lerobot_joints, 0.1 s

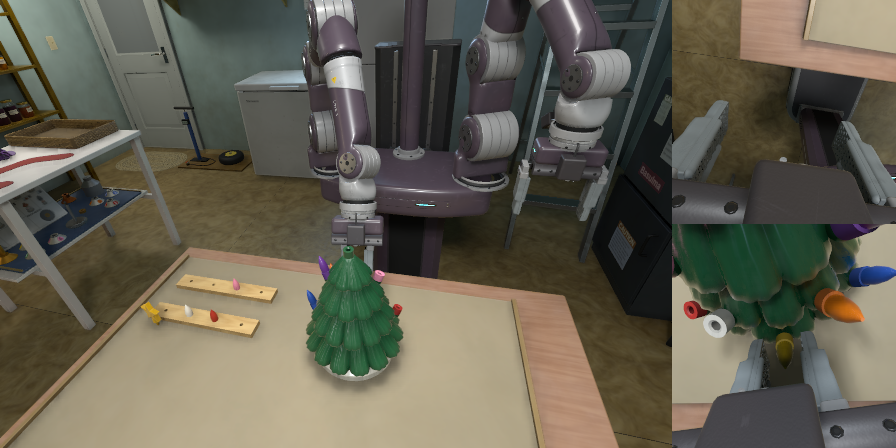R joints -29 -5 51 103 -44 12 61, 407 -32 938, 40 6 -91, 17 -99 0, 30. L joints 27 -9 8 131 0 50 -27, 270 293 1055, 0 -1 -100, 0 -100 1, 94. Torso joints 687. Base. Camera 880 110 1404, -78 -29 -56, -30 95 -7
{"right_j1.pos": -29.1, "right_j2.pos": -5.5, "right_j3.pos": 51.1, "right_j4.pos": 103.0, "right_j5.pos": -43.8, "right_j6.pos": 11.7, "right_j7.pos": 61.0, "right_grip.pos": 32, "left_j1.pos": 26.6, "left_j2.pos": -9.3, "left_j3.pos": 7.9, "left_j4.pos": 131.5, "left_j5.pos": 0.5, "left_j6.pos": 50.2, "left_j7.pos": -27.0, "left_grip.pos": 100, "t1.pos": 686.9, "forward.pos": 0.0, "left.pos": 0.0, "turn_left.pos": 0.0}

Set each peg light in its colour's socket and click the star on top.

{"right_j1.pos": -29.4, "right_j2.pos": -6.6, "right_j3.pos": 47.1, "right_j4.pos": 107.0, "right_j5.pos": -41.0, "right_j6.pos": 12.7, "right_j7.pos": 58.5, "right_grip.pos": 32, "left_j1.pos": 26.7, "left_j2.pos": -9.3, "left_j3.pos": 7.9, "left_j4.pos": 131.5, "left_j5.pos": 0.5, "left_j6.pos": 50.2, "left_j7.pos": -27.0, "left_grip.pos": 100, "t1.pos": 687.0, "forward.pos": 0.0, "left.pos": -0.1, "turn_left.pos": 0.0}
